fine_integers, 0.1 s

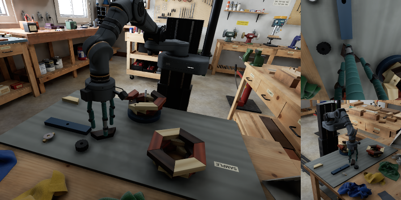R 627 -156 54, 1 0 -100, -72 -70 -1, 68. Base. Camera 1058 161 459, -85 -26 -47, -33 94 8
62670,-15565,5387,-28911,12217,-109,6776,0,0,0

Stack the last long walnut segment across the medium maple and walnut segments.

62670,-15565,4787,-28913,12213,-106,6776,0,-1,0
